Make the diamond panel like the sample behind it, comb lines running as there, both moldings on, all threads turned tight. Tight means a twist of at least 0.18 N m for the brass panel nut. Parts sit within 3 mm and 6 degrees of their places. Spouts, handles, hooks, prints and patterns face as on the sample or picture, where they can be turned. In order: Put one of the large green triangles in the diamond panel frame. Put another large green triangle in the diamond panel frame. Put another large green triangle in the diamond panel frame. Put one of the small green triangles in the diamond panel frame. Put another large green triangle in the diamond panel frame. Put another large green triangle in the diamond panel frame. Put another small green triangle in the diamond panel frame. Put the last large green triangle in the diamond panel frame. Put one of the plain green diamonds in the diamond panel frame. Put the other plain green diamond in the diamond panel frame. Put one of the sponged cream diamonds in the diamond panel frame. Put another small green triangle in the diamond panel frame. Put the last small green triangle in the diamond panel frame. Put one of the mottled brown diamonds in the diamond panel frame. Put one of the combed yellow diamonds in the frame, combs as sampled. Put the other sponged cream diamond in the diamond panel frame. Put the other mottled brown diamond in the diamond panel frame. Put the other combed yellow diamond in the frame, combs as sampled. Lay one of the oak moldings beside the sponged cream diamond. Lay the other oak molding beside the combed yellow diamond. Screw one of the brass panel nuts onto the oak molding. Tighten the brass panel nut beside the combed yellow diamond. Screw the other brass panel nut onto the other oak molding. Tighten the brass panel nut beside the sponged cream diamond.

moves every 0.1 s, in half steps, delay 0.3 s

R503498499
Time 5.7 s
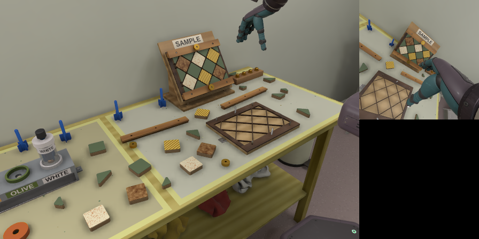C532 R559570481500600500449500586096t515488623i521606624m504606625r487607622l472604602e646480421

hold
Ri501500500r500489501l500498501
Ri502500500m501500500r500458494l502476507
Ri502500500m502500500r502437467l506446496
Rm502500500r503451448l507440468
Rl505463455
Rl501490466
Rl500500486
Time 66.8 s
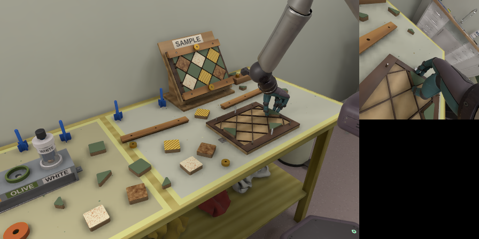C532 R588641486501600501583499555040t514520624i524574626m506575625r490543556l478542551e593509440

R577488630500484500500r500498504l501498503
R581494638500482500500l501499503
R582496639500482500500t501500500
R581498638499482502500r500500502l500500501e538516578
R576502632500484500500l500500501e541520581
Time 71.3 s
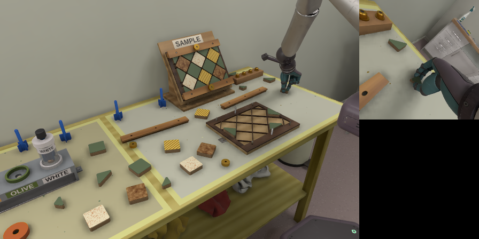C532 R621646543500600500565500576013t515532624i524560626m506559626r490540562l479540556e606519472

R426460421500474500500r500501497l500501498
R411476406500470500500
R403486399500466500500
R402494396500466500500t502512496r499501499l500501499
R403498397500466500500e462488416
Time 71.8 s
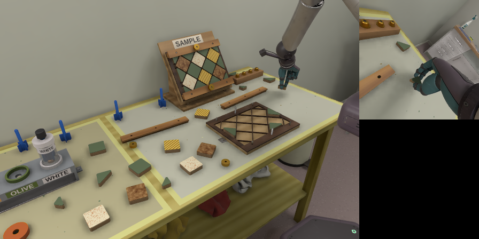C532 R611637533500600501554499584013t515531624i525560626m506559626r490541558l479541553e603510459

R408502401500468500500
R416504408499470502500t501512497i498493498r500502499
R428506422499474502500
R444510436500480500500
R460514456498486499500
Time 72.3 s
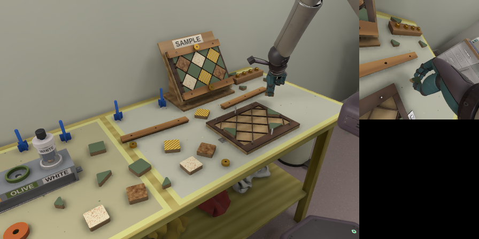C532 R590636512500600501532499595013t516531624i525560626m506559626r490542556l478542551e595508441

R476518473
R488518487499496502500
R498516495
R501510498
R503504499500500500500
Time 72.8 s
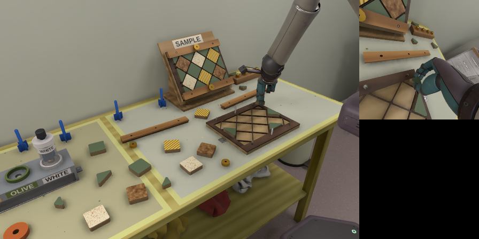C532 R579639501500600500520500598013t516531624i524560626m506559626r490543556l478542551e591510435

hold
hold
hold
hold
hold
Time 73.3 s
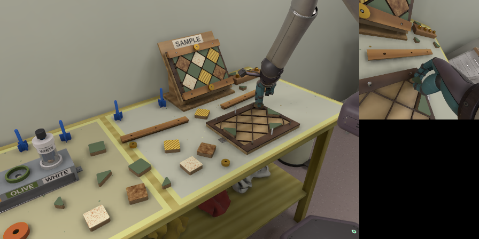C532 R579641501500600500520500598013t516531624i524560626m506559626r490543556l478542551e589511434

R503500503488500502500
R502502505477500504500
R503504510467500506500
R503506510467500508500
R501506507
R503506503488500504500
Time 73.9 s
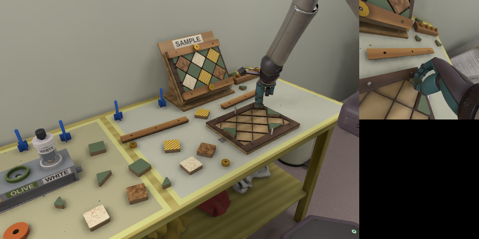C532 R579642501499600490520510597013t516531624i524560626m506559626r490543556l478542551e595508444

R501504503
R503504503
R503504503504500500500
R503504499512500498500
R501506492524500494500t502513496i499496498e430526416
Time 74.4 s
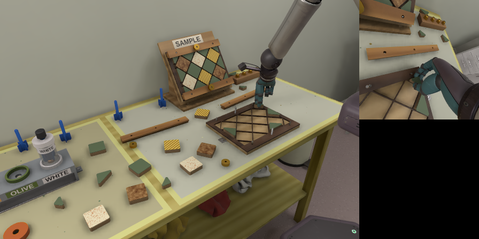C532 R579642503496598480520520596013t515530625i524558625m506558625r490543556l478542551e603507454

R501506487533500494500e410540380
R501504487528500494500e424538394
Re455526435
R501502496507500499500
hold
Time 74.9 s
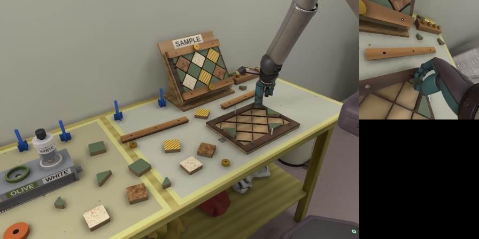C532 R579643502499600495520505598013t515531624i524560625m506559625r490543556l478542551e591511439

hold
hold
Rt501506499i499497500m500497499
R503500499t500499500i500499500m500499500
Rt500498500i500502500m500502500
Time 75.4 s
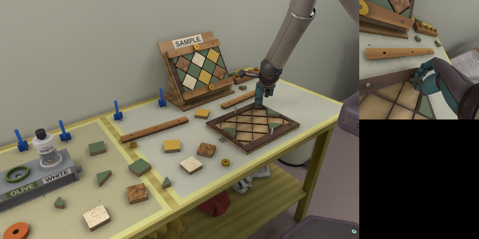C532 R579643502500600498520502598013t516532624i524560625m506559625r490543556l478542551e589513436

R503498499t500497500i500505500m500504500
R503490499t500491500i500512500m500514500r500499502l500499501
R503478503t500485500i501520500m500521500r500497503l500500503
R514466525502498501500t500489500i500514500m500515500r500499505l500499504e530472523
R528460554t500495500i499506500m500505500r500499503e540470540
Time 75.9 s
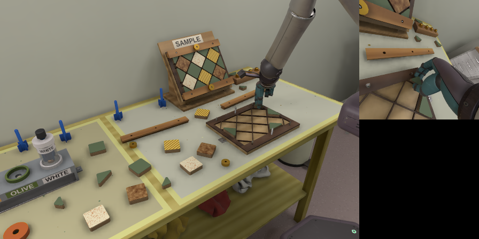C532 R579642502500600498520502598030t515524625i524568625m506569626r490542557l478541552e589512436

R545464593502496501500r500500502l501498504e540480561
R555474621500496500500i500499500r500499505e540494578
R563484639500494500500l501499503e538508593
R567492645500494500500r500499503e543516601
R569496646502494501500r500500502l500500501e556518608
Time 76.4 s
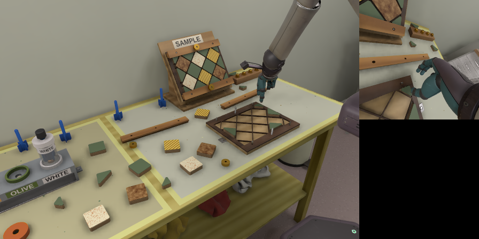C532 R585636515500600499518501598047t515516625i523578625m506578626r490540562l478539557e596508445

R567496645502494501500l500500501
R569498646502494501500
R567498645502494501500
R565502640504494501500
R560506630
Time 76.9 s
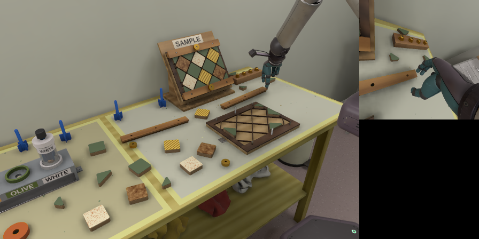C532 R599635545500600499514501599047t515516625i524578625m506578626r490540566l479539560e610511468

R552514607502496501500
R540520583
R525524551502498501500
R512524524
R503518508
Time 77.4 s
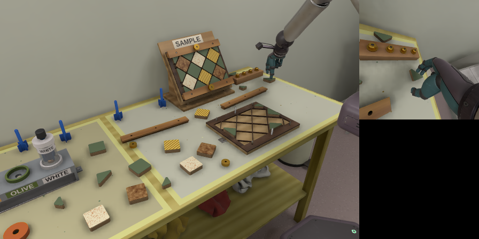C532 R611637571500600500510500599047t515516625i524578625m506578626r490540566l479539560e629520487

hold
hold
hold
hold
hold
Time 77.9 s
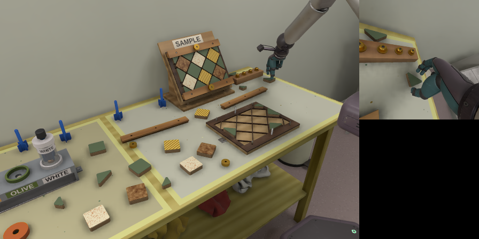C532 R612641574500600500510500600047t515516625i524578625m506578626r490540566l479539560e629524489

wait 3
R500498496
hold
hold
R501498498
hold
hold
R501504498
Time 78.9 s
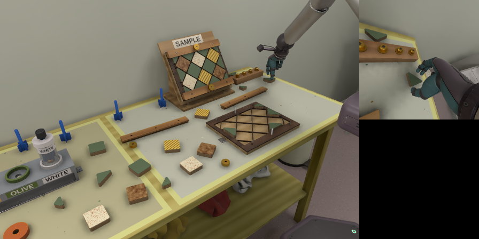C532 R612641574500600500510500599047t515516625i524578625m506578626r490540566l479539560e629524489

R501510498
R501520498
R500524500e494520509
R500522500
R500518500
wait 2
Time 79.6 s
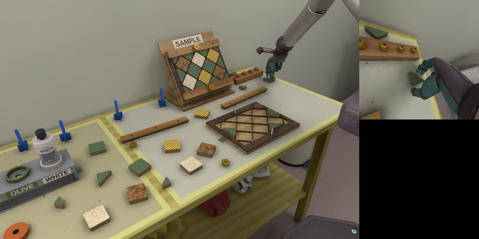C532 R612645574500600500510500600047t515516625i524578625m506578626r490540566l479539560e628526490

hold
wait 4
R501500496t500505500i500495500m500494500
hold
Rt500505500i500495500m500494500
R501500498t500505500i500495500m500494500
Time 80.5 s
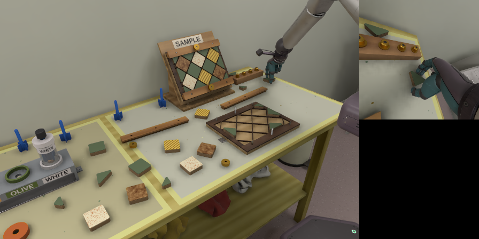C532 R612646574500600500510500599042t515518625i524575625m506575626r490540566l479539560e627527490

Rt500505500i500495500m500494500
Rt500505500i500495500m500494500
Rt500502499i500499500m500498499
Rt500507498i499498499m500497498r500500499l500500499
Rt500512498i499496499m500495498r500500497l501500497
Rt500513497i499495499m500494498
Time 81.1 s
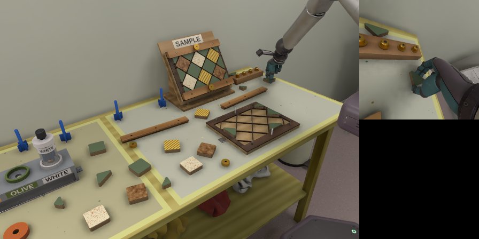C532 R612646574500600500510500599032t515522625i524569626m506568626r490540566l479539560e627527490

R501492498r500500497l501501497
R501482498500496500500i500494499m500493498r500500497l501500497
R499462493500490500500r500500497l500500498
R492442482500482500500t501512498r500500497l500500498
R480432458500472500500
R464434428500460500500r500501497l500501498
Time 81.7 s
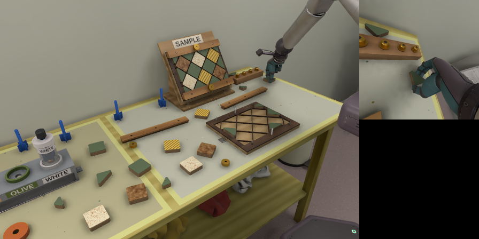C532 R611645574500600500509500600031t515523624i524569625m506569626r490540562l479540555e628526490

R451448403500452500500
R440468386500448500500
R437484378498448499500r500501498l500501498e408462418
R436494375498448499500e400474415
R437496373498452499500e413480416
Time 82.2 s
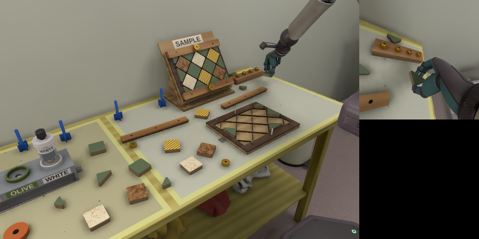C532 R604632560500600501480499598031t515523625i524569625m507568626r490541558l479541552e627512480

R437498371500458500500r499502499e431482421
R434498368499468502500e437484416
R429500364499478502500e437486406
R426502361e435490392
R427502359
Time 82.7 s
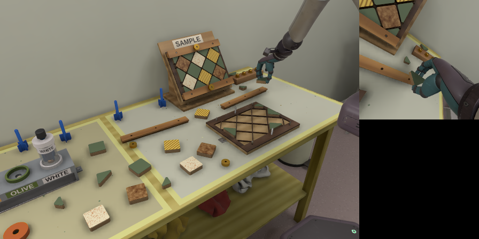C532 R591631536500600500451500587031t515523625i524569625m507568626r490542556l478541551e609507461

R431504360
R433508366
R442516382
R451526403
R465532430
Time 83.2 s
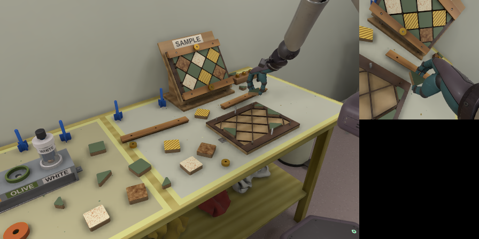C532 R573632504500600500445500584031t515523625i524569625m507568626r490543556l478541551e595506437

R480534460t502512498
R491530479
R499524493
R501516496
R503508499
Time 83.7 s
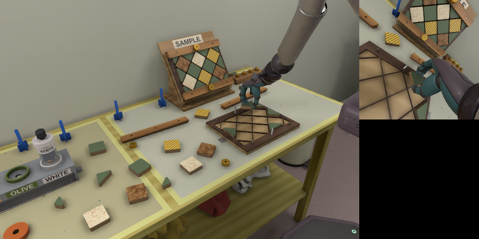C532 R566638491500600500445500584031t516523625i524569625m507568626r490543556l478541551e587512423

hold
hold
hold
hold
hold
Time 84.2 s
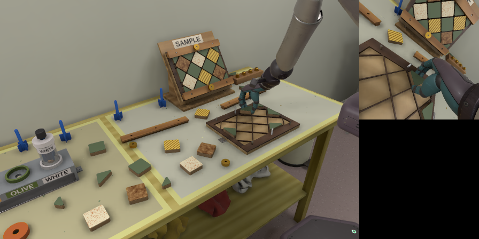C532 R565641490500600500445500584031t516523625i524569626m507568626r490543556l478541551e585514423

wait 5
R506500502507496503500e483522474
R505502504514494508500
R506506500517494511500
R504506500519498512500
R504506500513500510500
R505506498
R508504497
R507504494
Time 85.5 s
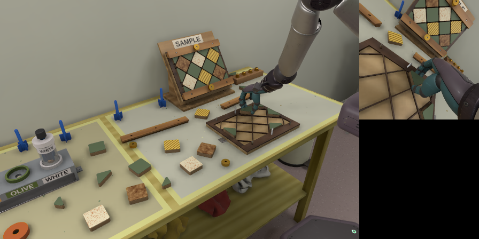C532 R566642491494599509443489582031t516523625i524569626m507568626r490543556l478541551e579523413

R507504494496500499500t500512497
R504506495493500495500
R502508501487500490500
R500508504482500486500
R500506504
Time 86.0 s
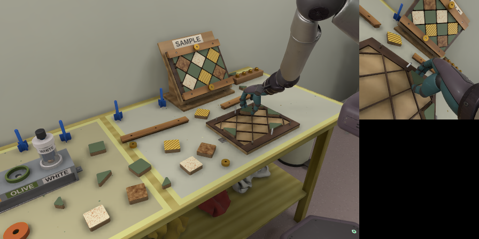C532 R566642490493599511444487582030t517524624i524570626m507569626r490543556l478541551e579524414

hold
hold
hold
R504502500t500508499i499495499m499494499
R504500500498500499500t500503500i500498500m500498500
